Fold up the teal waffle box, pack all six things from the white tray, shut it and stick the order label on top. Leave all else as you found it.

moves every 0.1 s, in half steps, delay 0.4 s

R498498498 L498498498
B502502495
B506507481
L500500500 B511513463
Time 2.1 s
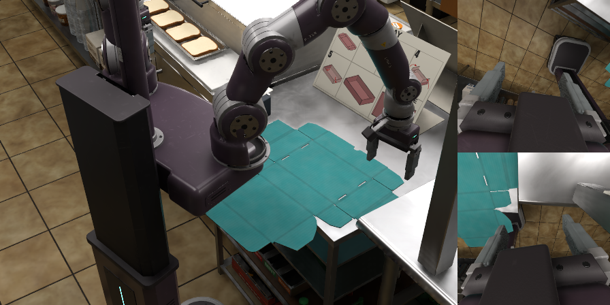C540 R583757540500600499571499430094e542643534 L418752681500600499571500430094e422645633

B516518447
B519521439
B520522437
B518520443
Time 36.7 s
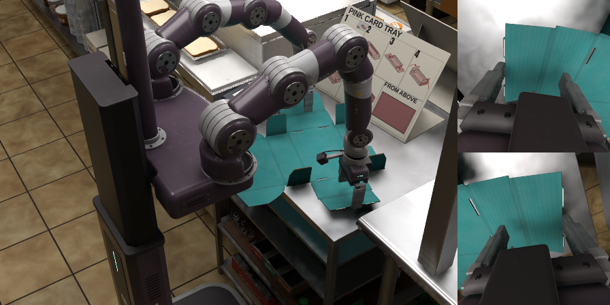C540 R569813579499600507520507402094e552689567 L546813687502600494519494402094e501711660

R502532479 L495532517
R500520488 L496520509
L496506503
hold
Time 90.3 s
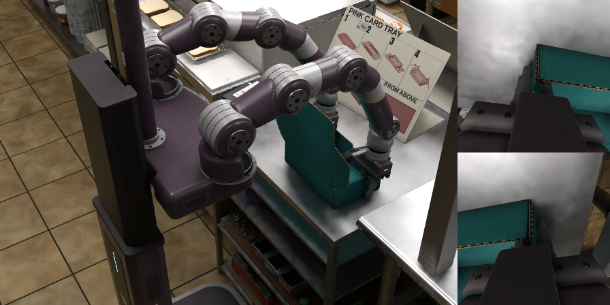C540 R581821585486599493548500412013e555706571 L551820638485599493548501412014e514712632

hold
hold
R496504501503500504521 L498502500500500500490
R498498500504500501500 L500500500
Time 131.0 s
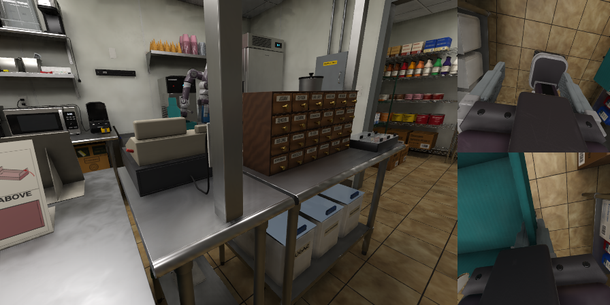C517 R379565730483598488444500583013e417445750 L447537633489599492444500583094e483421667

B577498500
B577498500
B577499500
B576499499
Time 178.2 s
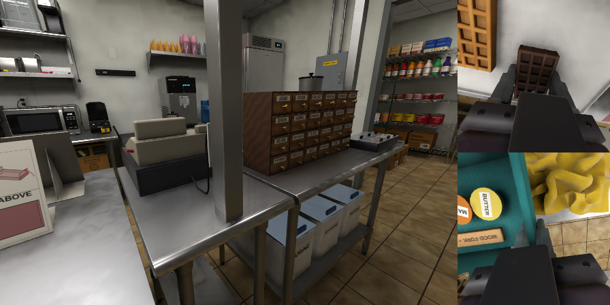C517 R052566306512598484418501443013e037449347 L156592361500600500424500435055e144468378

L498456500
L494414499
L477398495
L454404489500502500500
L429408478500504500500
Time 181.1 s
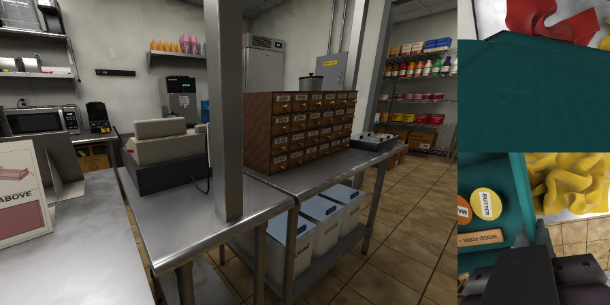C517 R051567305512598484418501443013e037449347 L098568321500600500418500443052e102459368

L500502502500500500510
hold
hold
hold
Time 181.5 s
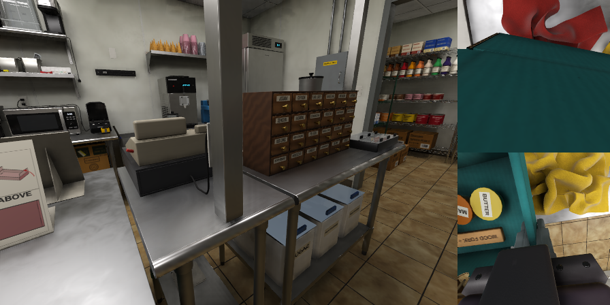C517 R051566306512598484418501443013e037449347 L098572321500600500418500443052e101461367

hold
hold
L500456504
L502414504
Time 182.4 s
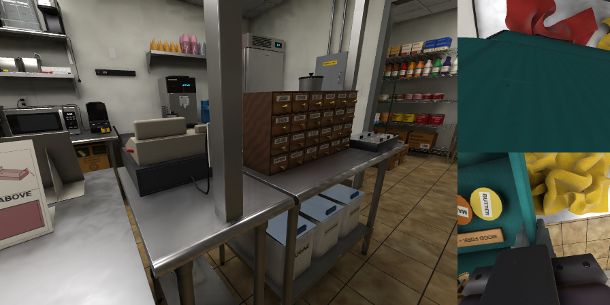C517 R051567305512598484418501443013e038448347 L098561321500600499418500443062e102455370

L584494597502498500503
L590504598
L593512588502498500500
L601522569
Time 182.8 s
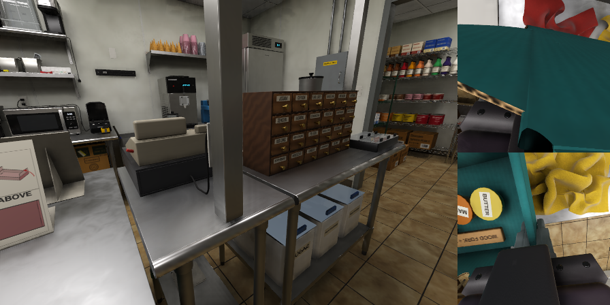C517 R051567305512598484418501443013e038449347 L108548332500600499418499443069e107440381

L606532550500498498500
L609540540500498498500
L611544533502498498500
L613544533
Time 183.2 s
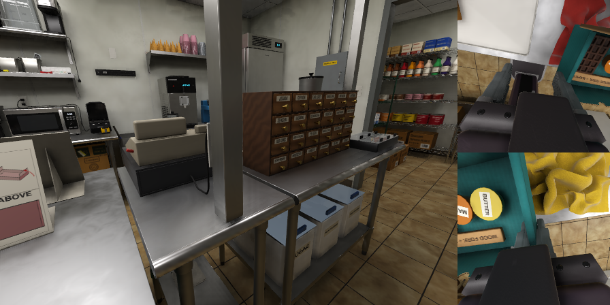C517 R051567306512598483418501443013e038449347 L124550348499600499419499442072e115435387

L613544533500498498500
L613544533
L611544533500498496500
L610544532
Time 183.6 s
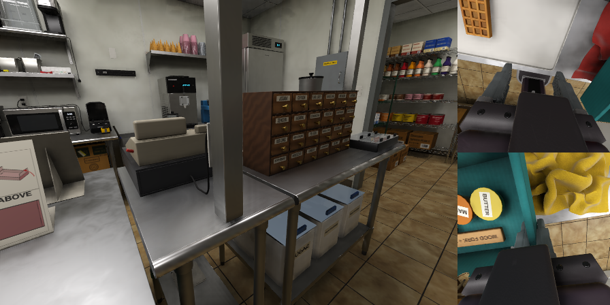C517 R052567306512598483418501443013e037449347 L147559356498600500419498441072e130440388

L604540530
L567524520500498498500
L525508509
hold
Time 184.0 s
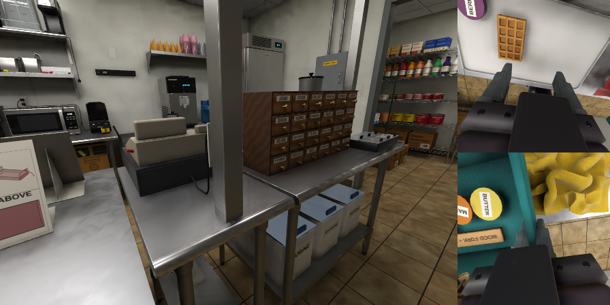C517 R052566306512598483418501443013e037449347 L173569363498600499420498440072e149452390

L498498502
hold
hold
L502534502
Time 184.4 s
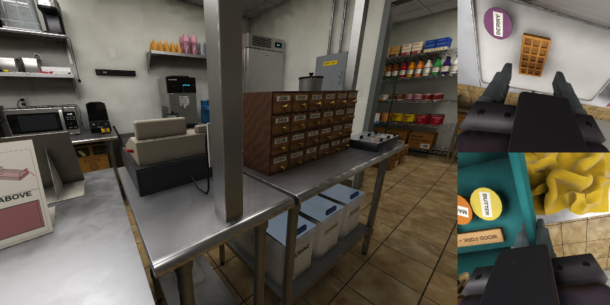C517 R052566306512598483418501443013e037448347 L181573366499600499421498439072e155456392

L502566502502502498500
L502574502
L502564500
L500552500
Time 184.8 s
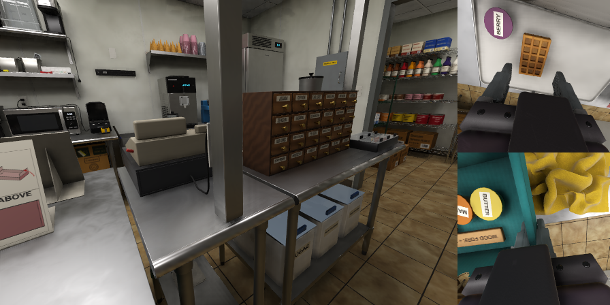C517 R052566306512598483418501443013e038448347 L181575366499600499421499439072e156458391

L498540502
L498522502
hold
hold
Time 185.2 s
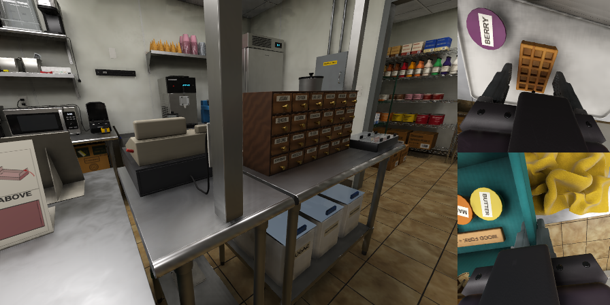C517 R052567306512598483418501443013e037448347 L182589366499600501420500440072e158470388

L498498502500500498497
hold
L500498502500500500497
L500498500
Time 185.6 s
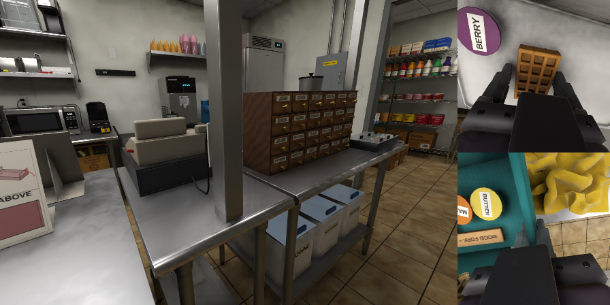C517 R052567306512598483418501443013e037448347 L182592366500600500420500440072e159473387

L498498500500500500497
L498498502
L498498502500500500497
hold
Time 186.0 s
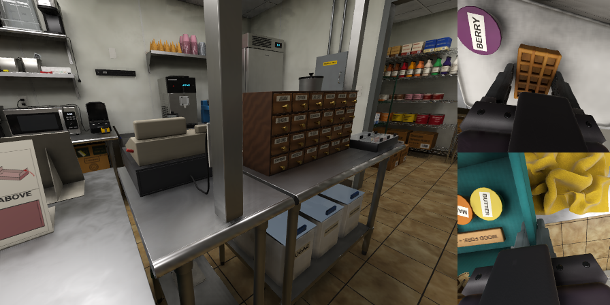C517 R052567306512598483418501443013e037448347 L182592366500600500420500440066e159472387

L500498502500500500497
hold
hold
hold
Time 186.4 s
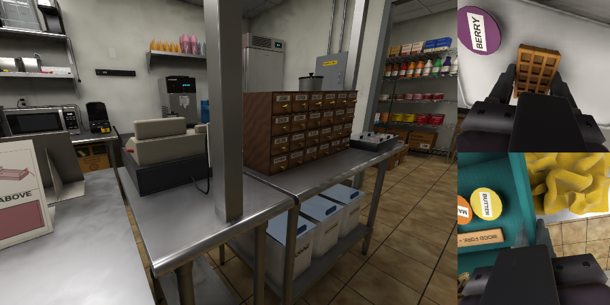C517 R052567306512598483418501443013e037448347 L182592366500600500420500440060e159472387

L498500502500500500497
L498500502500500500496
hold
hold
hold
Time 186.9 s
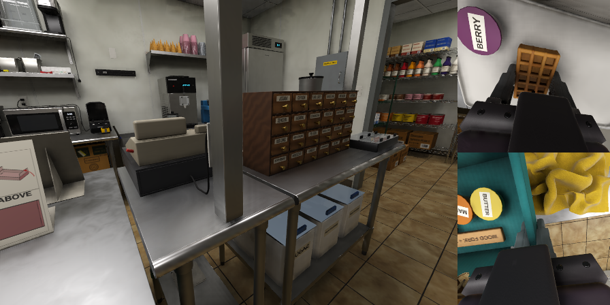C517 R052567306512598483418501443013e037448347 L182592366500600500420500440056e159472387

L498456500
L492416499
L473402493
L446414488
L417426479500502500500
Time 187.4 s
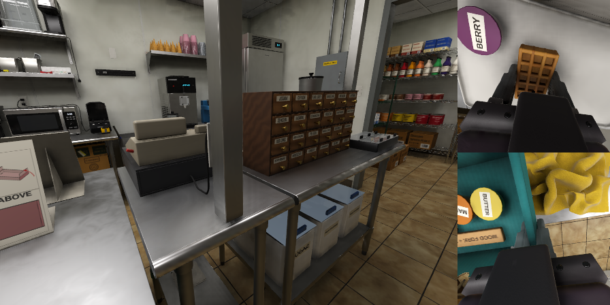C517 R052567306512598483418501443013e037448347 L181592366500600501420500440053e158470388

L396436474
L384442471500502502500
L380442470
L380442472500502502500
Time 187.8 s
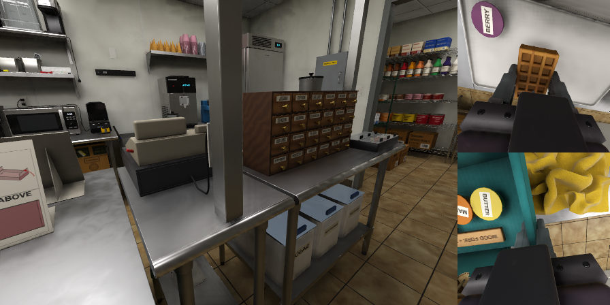C517 R052567306512598483418500443013e038448347 L174573364501600500420501440053e148453389

L380444472
L382446469
L383448465500502504500
L390460450
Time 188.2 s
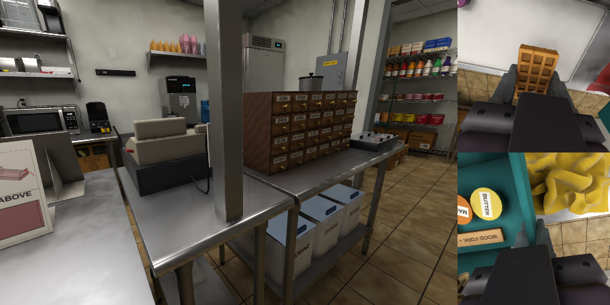C517 R052567306512598483418501443013e038448347 L150561357501600500419501441053e131442387

L398476433
L406490418500502502500
L411500408
L412504403498502502500
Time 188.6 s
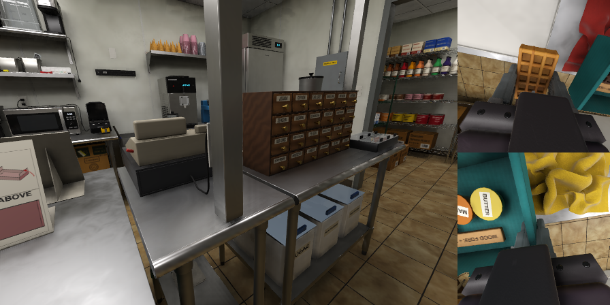C517 R051567306512598483418501443013e038448347 L126551350501600501418502442053e116436387

L417504411498502502500
L445502444
hold
hold
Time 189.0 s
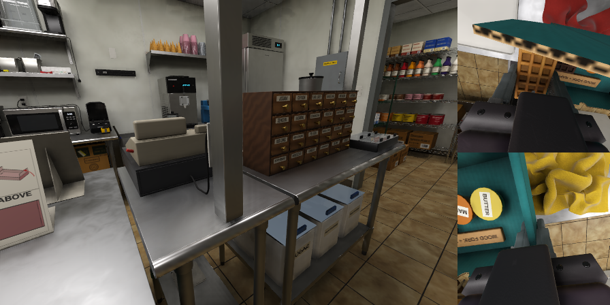C517 R052567306512598483418501443013e038448347 L110549334502600502418502443053e108440380

hold
hold
L498536498498500502500
L498570498
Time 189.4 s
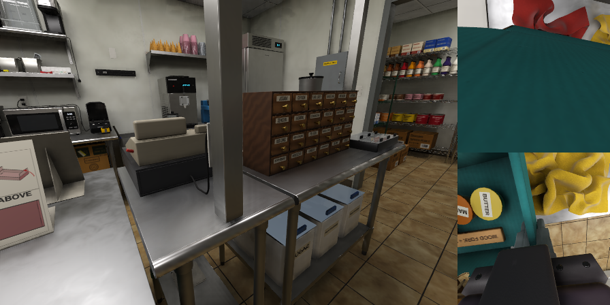C517 R051567305512598484418501443013e038448347 L098550321501600502417502444053e102447374

L500572500498500500500
L502550500
L500530502
L500518504
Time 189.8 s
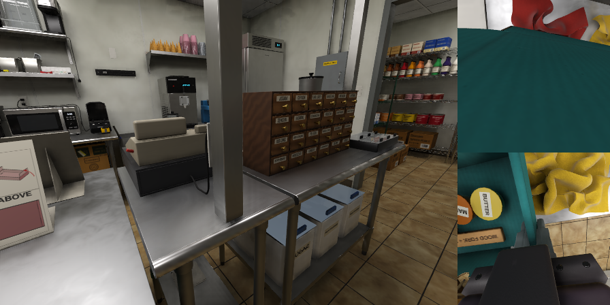C517 R051567306512598483418501443013e037449347 L098556321500600501417501444053e102452371

L500508504
L500502502500500500509
hold
hold
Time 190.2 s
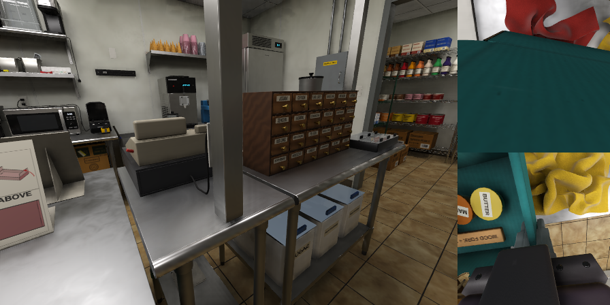C517 R051567306512598483418501443013e038448347 L098565321500600500417500444053e101458369

hold
hold
hold
hold
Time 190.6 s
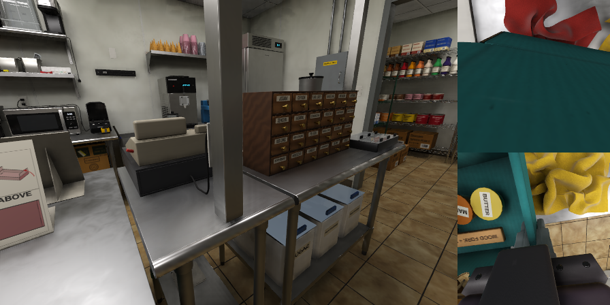C517 R051567306512598483418500443013e038448347 L098566321500600501417501444062e101458368

L500456504
L503416506
L512408519
L528426535500500500503
L551454560
L572480582
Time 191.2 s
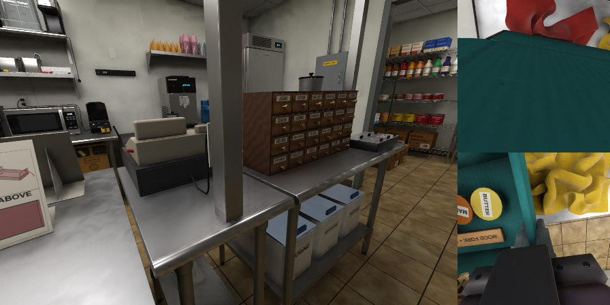C517 R051567305512598483418500443013e038448347 L098558321500600500417500444062e102452371

L584496597
L590502596
L596508583500500498500
L604516566500500496500
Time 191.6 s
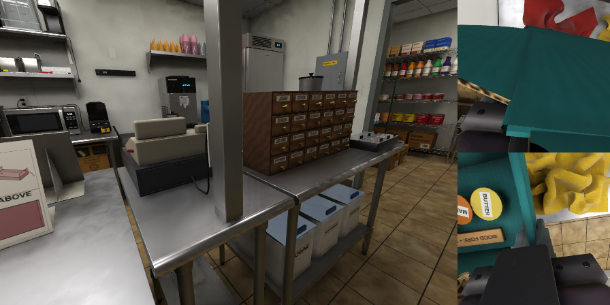C517 R051567306512598483418500443013e038448347 L108548332500600499417500444065e107440381

L612526547499500494500
L619532533499500494500
L622534526497500494500
L622532524497500492500
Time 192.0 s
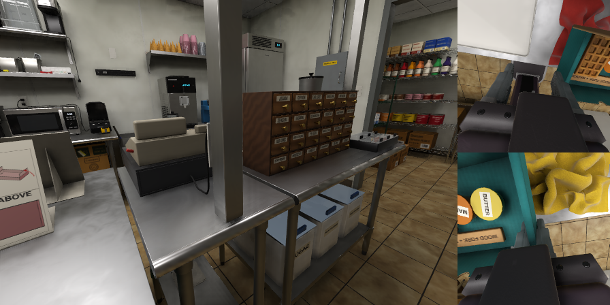C517 R051567306512598483418500443013e038448347 L125549348500600499417499444065e115435388

L622532524497498492500
L622532524495500493500
L622532524495500493500
L622532524497500492500
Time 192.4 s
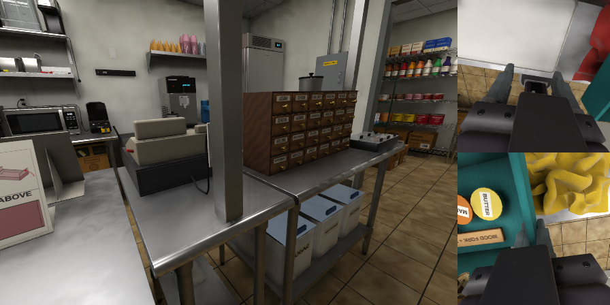C517 R052567305512598483418500443013e038449347 L149556354502600497417500444065e129439389

L622532524497500492500
L622534524495500493500
L622532524495498493500
L613530523497498492500
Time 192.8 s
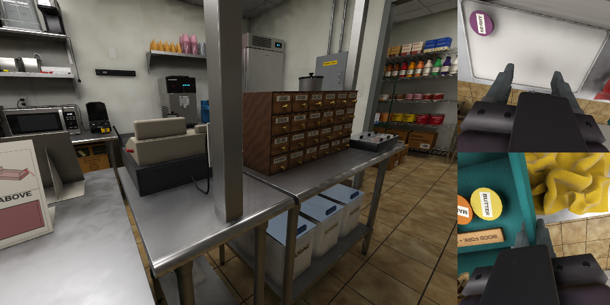C517 R052567306512598483418500443013e038448347 L177564359506600494417502444065e148449391

L572518516
L527506509
L502498504
hold
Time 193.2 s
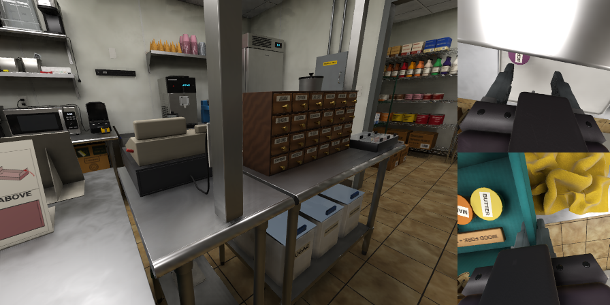C517 R052567306512598483418500443013e038448347 L201572364509599492418503443065e161460395

hold
hold
L498532504
L497564508
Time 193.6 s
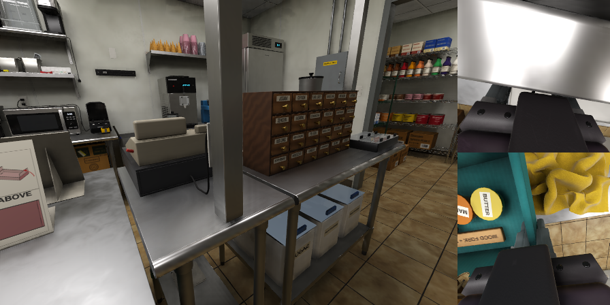C517 R052567306512598483418500443013e038448347 L205572365511599492418504443065e163461396

L497570508500502498500
L499558506
L498546504
L498536502
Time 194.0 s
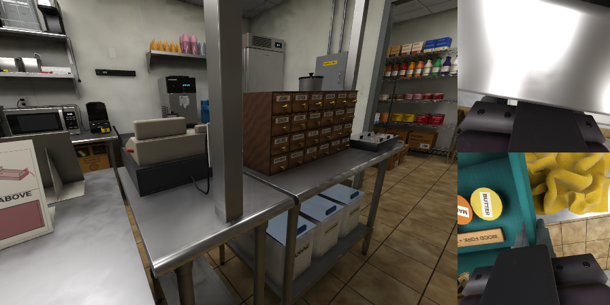C517 R052567306512598483418500443013e038448347 L205577365511599492418504443065e164463396

L498520502
hold
hold
L498498500500500500497
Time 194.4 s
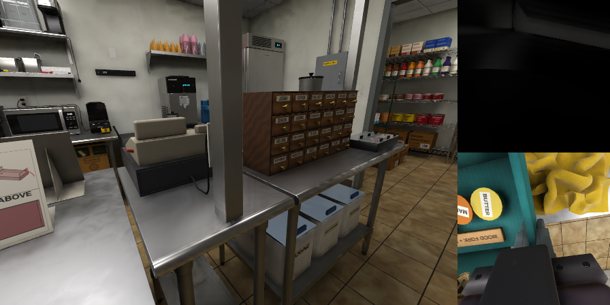C517 R052567306512598483418500443013e038448347 L205589366511599492417505444065e166473394

L498498500500500500496
hold
L498498502500500500497
hold
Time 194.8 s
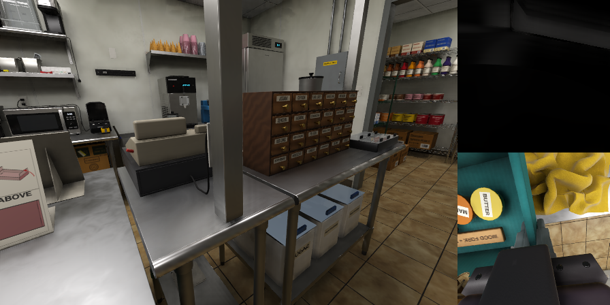C517 R052567306512598483418500443013e038448347 L205591366511599492417505444063e166476394

L498498502500500500497
hold
L500498502498500500497
hold
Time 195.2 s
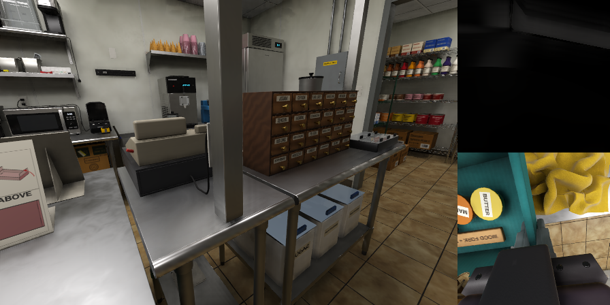C517 R052567306512598483418500443013e038448347 L205591366511599492417505444058e166476394

L498498502500500500497
L498498500
L498498500500500500497
hold
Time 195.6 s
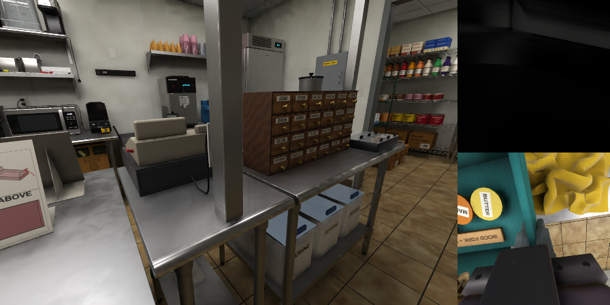C517 R052567306512598483418500443013e038448347 L205591366511599491417504444052e167476394

hold
L489464509500500498496
L476432519500500498508
L461414529
L452414534
